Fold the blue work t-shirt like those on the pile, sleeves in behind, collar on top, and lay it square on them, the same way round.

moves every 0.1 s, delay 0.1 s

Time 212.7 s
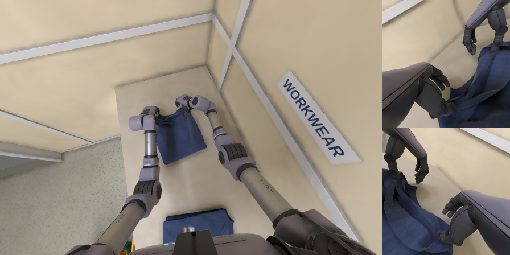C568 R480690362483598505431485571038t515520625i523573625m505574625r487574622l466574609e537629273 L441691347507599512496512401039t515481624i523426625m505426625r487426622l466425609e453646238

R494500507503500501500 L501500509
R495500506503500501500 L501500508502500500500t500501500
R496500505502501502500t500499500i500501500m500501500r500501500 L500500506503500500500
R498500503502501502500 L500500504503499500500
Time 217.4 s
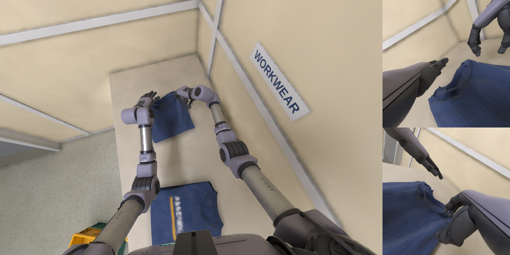C568 R481675364481598505428483567043t515518625i523576626m505576625r487576622l466576609e539628274 L439675351511598517498517402029t558398576i530359600m505349605r481362604l457383591e451644242

Lt486534511i492576523m500598486r508586497l513560507
Lt473543503i493569506m500578457r507583459l515573480
Lt470539494m500535457r503547447l510553460
Lt480522494
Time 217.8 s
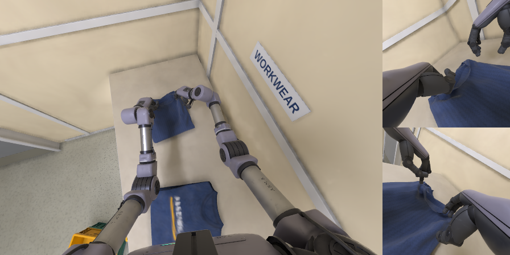C568 R481675364481598505428483567043t515518625i523576626m505576625r487576622l466576609e539628274 L439675351511598517498517402000t537438587i521444627m505454589r489457587l472455587e451644242

Lt491509495m500502493
Lt496502497i500501500m500500495r500500497l500501494
Rt505502500i500504500m500501500 Li500498501l500500496
Rt528514498i502519499m500513502r500505501l500501500 Lt499502499i500502500l500499497
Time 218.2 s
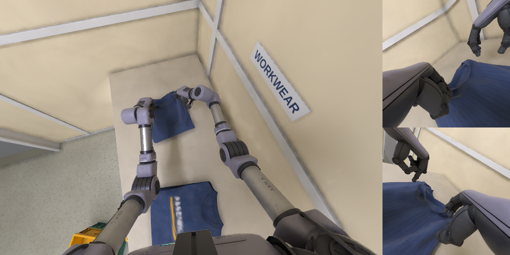C568 R481675364481598505428483567043t515518625i523576626m505576625r487576622l466576609e539628274 L439675351511598517498517402000t523453582i521452625m505457576r489460567l473463563e451644242

Rt548537486i504540492m500539500r498518501l498509499 Lt499502499
Rt546556469i506556476m500558489r495548491l495522494 Lt498501499
Rt519564457i505545474m500558476r495552483l492536483
Rt493550464i502521484m500536478r496539481l493531482
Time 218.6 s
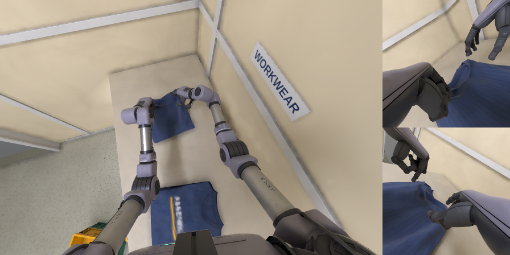C568 R481675364481598505428483567050t565552611i527618617m505616626r484600622l464587608e539628274 L439675351511598517498517402000t522456581i520453624m505456574r489460566l473462560e451644242

Rt485528481i501507493l495520484
Rt495506496i500499502m500503497l498508492
Rt496493506i497478518m500478515r501493505l500501498
Rt492479512i494445529m500430519r505454517l504483511
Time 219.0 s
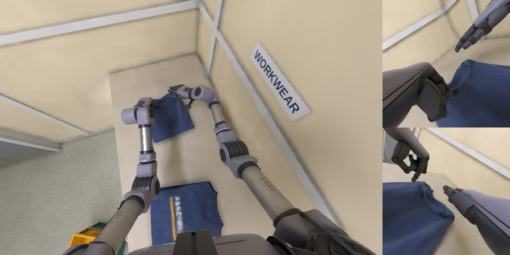C568 R481675364481598505428483567031t561600576i530641600m505652604r481638604l456619588e539628274 L439675351511598517498517402000t521456580i520453624m505456574r489460566l473462560e451644242

Rt480467510i492424522m500402486r508413496l513440511
Rt469458501i494436507m500422457r507417459l516423480
Rt471464494m500465458r503453451l511444462
Rt482480494l504479467
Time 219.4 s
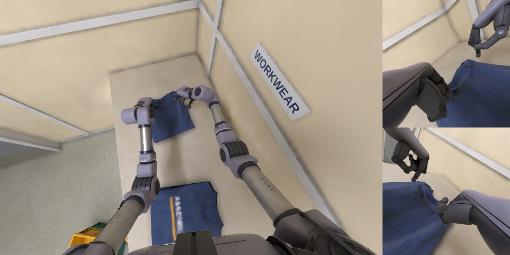C568 R481675364481598505428483567000t535560587i521559628m505546589r489543587l472545586e539628274 L439675351511598517498517402000t521456580i520453624m505456574r489460566l473462560e451644242

Rt493493496m500498493
Rt496497497i499494498m500500495r500500494l500499494
R503501491500499501500r500501495 L495501503501502500500
R508503474501497502500l500501497 L485503509502506500500
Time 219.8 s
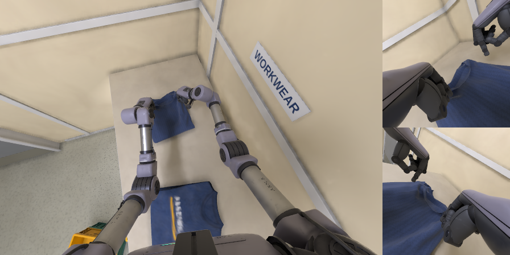C568 R481675364481598506428482567000t522546581i521550625m505543576r489540568l473537562e539630272 L439675351511598517497517402000t521456580i520453624m505456574r489460566l473462560e450644242

R511506462501496503500 L478505512503508501500
R511507461501496504500 L476505513504508501500
R512507465500496504500 L479505512504509500500
R511507468500496504500 L481505511505509500500
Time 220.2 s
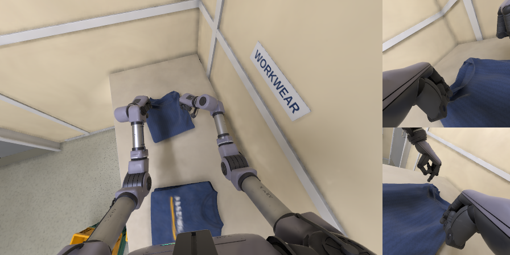C568 R485677351477597507426478563000t521545580i520547625m505543575r489540566l473538560e542640259 L431677356512597520487521403000t521456580i520453624m505456574r489460566l473462560e441642246

R509508470501495504500 L483507510505509500500
R508509475501495504500 L486508508504508500500
R507509481500496504500 L489507506504508501500
R505508488500496503500 L493508504504509501500
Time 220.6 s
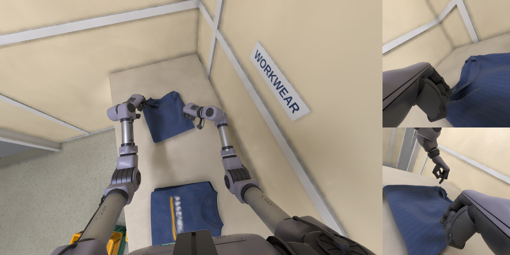C568 R489680338471595506423473558000t521545580i520547625m505543575r489540566l473538560e546647247 L424680361515596524474527407000t521456580i520453624m505456574r489460566l473462560e431639250

R503510491501497502500 L496509502503507500500
R501511495500498501500 L498510501
R501513496 L500512500
R501513499 L500514500
